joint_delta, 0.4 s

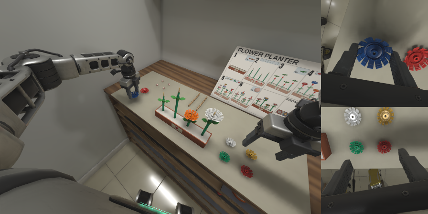R joints 110 69 -112 133 -88 82 75, 321 -250 142, 0 0 -100, -23 -97 0, 79. L joints 83 42 -95 69 -91 79 -74, 544 297 57, 0 0 -100, 98 -19 0, 54. Torso joints 439. Base. Camera 117 21 471, 65 17 -74, 26 -97 0

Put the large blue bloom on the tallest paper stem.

R502500501500503502499500 L572489506636519567643498 T498
